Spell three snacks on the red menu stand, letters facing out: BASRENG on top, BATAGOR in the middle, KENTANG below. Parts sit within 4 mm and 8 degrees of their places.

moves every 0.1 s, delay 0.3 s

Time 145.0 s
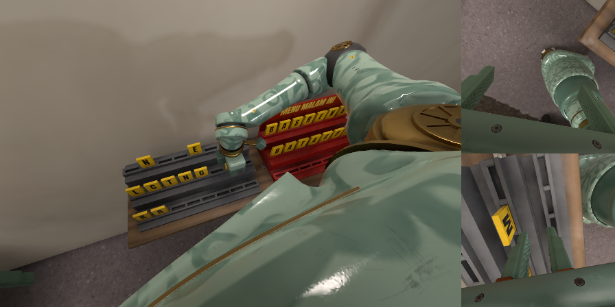C556 R492631315502600501534500406023e554552343 L389599233500600501579500562110e376532163 E462556

R451502478501500501500
R451502478
R451502479500500501500
R451502479
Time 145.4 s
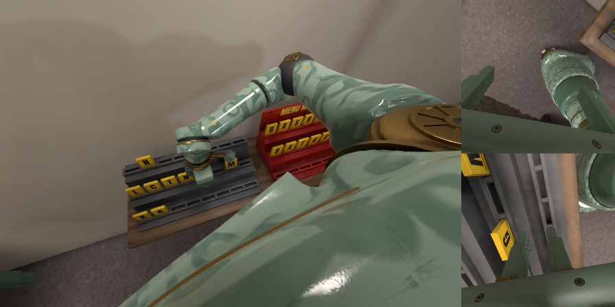C556 R470632306501600502534501406023e530557341 L389599233500600501579500562110e376532163 E462556

R451502479
R451503479
R451503479
R452505479
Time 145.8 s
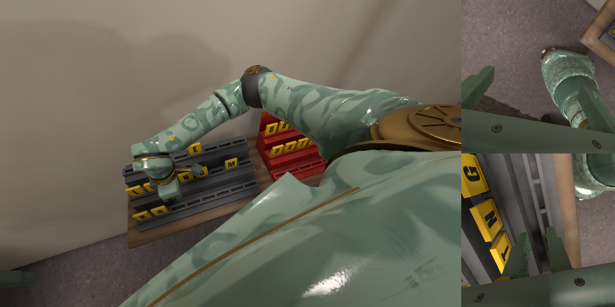C556 R448633296501600502534501406023e508560332 L389599233500600501579500562110e376532163 E462556

R456512482
R464521486
R479531492500500501500
R492536498
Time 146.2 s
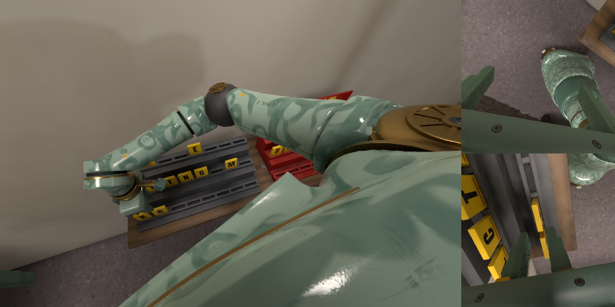C556 R427636287501600502534502406023e490562317 L389599233500600501579500562110e376532163 E462556

R499532501
R501522502500500501500
R500511502
R500504501
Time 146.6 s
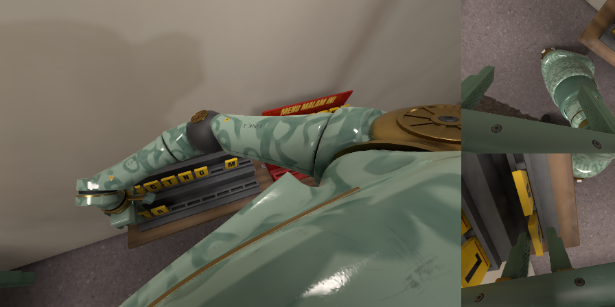C556 R421650285501600502534502406023e485570306 L389599233500600501579500562110e376532163 E462556

hold
hold
R501499501500500500477
hold
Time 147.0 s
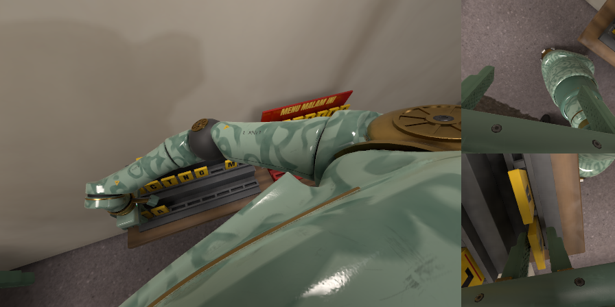C556 R421653285500600502534502406023e486572305 L389599233500600501579500562110e376532163 E462556

hold
hold
hold
R500497500
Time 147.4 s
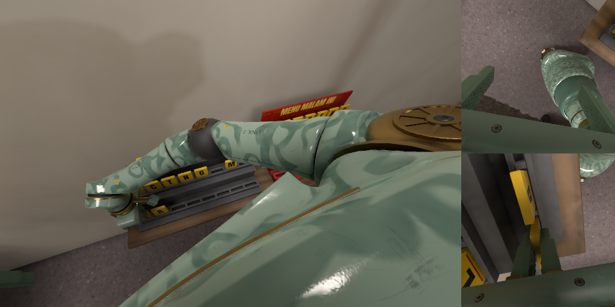C556 R421653285500600502534502406008e486572305 L389599233500600501579500562110e376532163 E462556

R500494501
R500488501
R500482500
R501471497
R503463495e501483515
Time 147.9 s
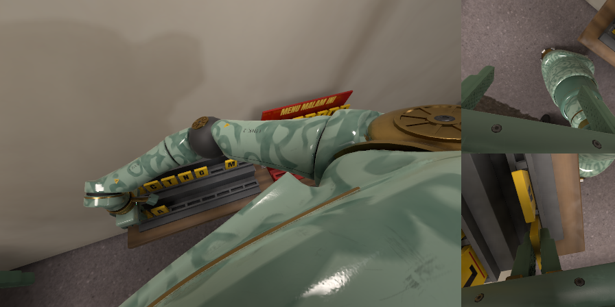C556 R421650286500600502534502406008e486570307 L389599233500600501579500562110e376532163 E462556

R508466490
R515474487
R528483493
R541491503
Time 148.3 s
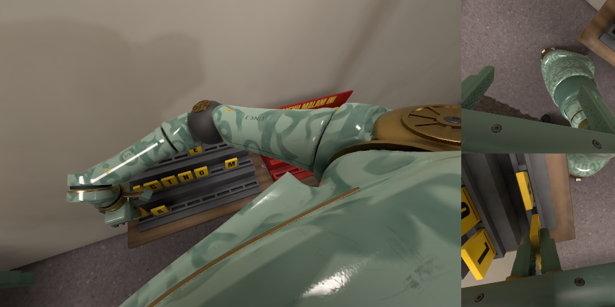C556 R422638284500600502534502406008e486565311 L389599233500600501579500562110e376532163 E462556

R549497512
R552500516
R553501516500500499500
R553501516e544501525
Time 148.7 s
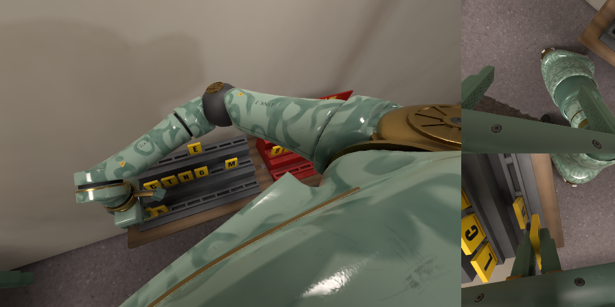C556 R439631283499600502534502406008e496560324 L389599233500600501579499562110e376532163 E462556

R553501517
R553502517
R553502517
R552501518
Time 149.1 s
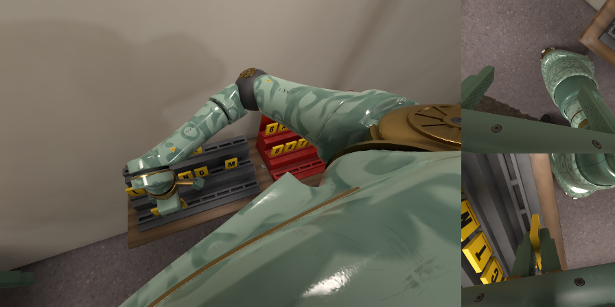C556 R461632290500600501534501406008e515560336 L389599233500600501579499562110e376532163 E462556

R552501518
R553501517
R552501517
R552501517
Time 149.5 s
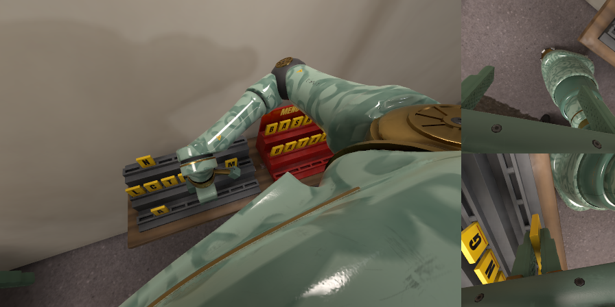C556 R484632298500600501533501406008e538557342 L389599233500600501579499562110e376532163 E462556

R552500517
R552500517
R551500517
R551500518
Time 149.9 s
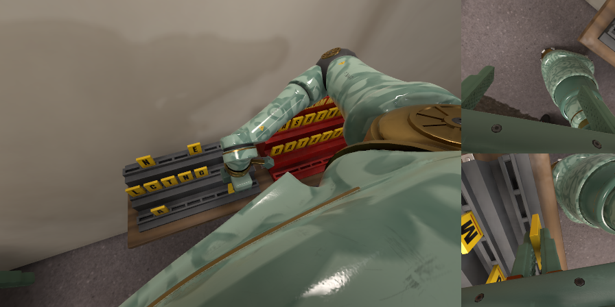C556 R507632305500600500534500406008e565552340 L389599233500600501579499562110e376532163 E462556

R551499518
R551500518
R550501518
R547502519
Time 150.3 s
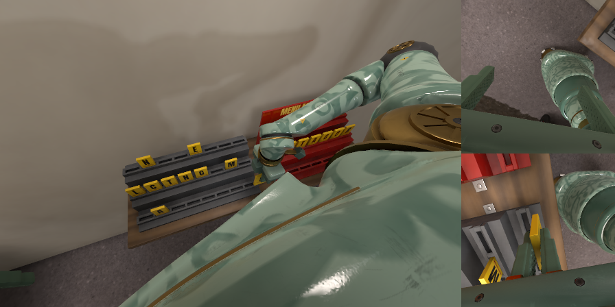C556 R530632313500600500534500406008e593544328 L389599233500600501579500562110e376532163 E462556

R534507521501500500500
R520513522
R507523519
R499530515
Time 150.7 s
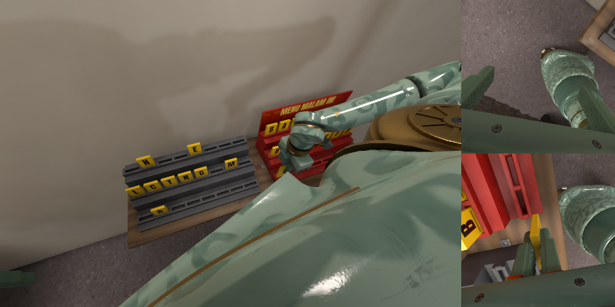C556 R549634322500600500534500406008e608538312 L389599233500600501579500562110e376532163 E462556

R498527508
R499519502
R500509499
hold
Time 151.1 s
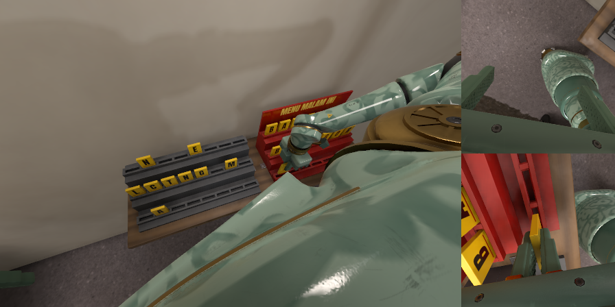C556 R551645328501600500534500406008e603541318 L389599233500600501579500562110e376532163 E462556

R500500500
hold
hold
R500503499
R500507499499500499500
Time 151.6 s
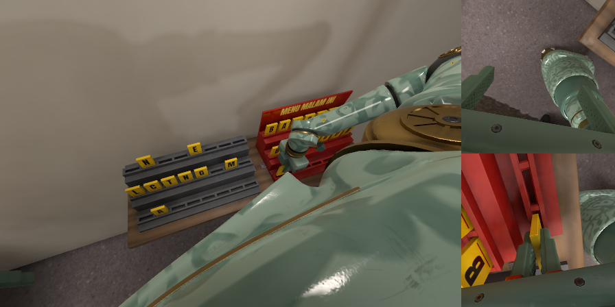C556 R551648328501600501534500406008e601542320 L389599233500600501579500562110e376532163 E462556

R501509500
R501510500
R500509499
R500505500
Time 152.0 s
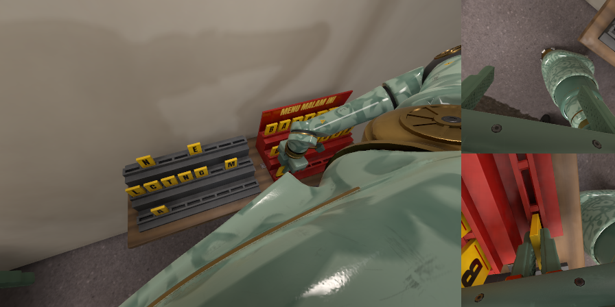C556 R551650328502600500534499406008e600543321 L389599233500600501579500562110e376532163 E462556

R500502500
hold
hold
R500500500
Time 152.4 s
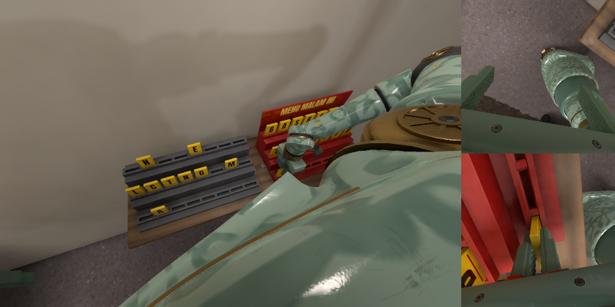C556 R551653328502600500534499406008e598544322 L389599233500600501579500562110e376532163 E462556

hold
hold
hold
R500500500500500500515
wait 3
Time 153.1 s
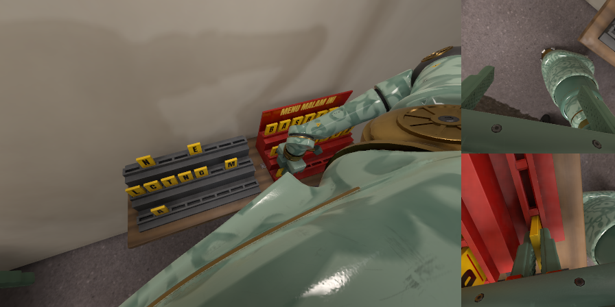C556 R551653328502600500534499406008e598544322 L389599233500600501579500562110e376532163 E462556

R500496500
R500488500
R500479500
R497468500
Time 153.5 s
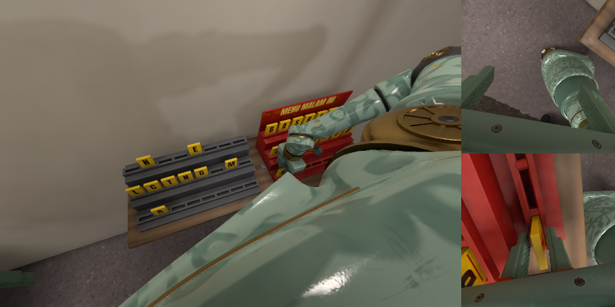C556 R551653328502600500534499406023e599544322 L389599233500600501579500562110e376532163 E462556

R489462501
R475464502
R462471504
R453478506
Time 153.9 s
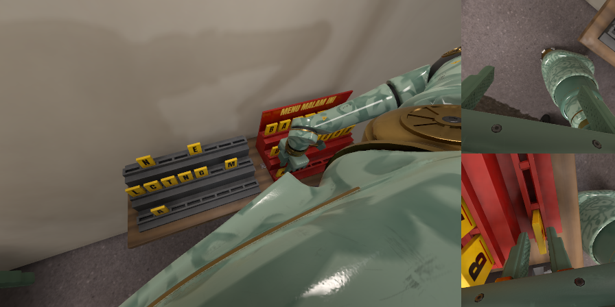C556 R549642328501600500534499406023e604540317 L389599233500600501579500562110e376532163 E462556

R449483506
R448485505
R449485505e459504529
R449485506e456499527
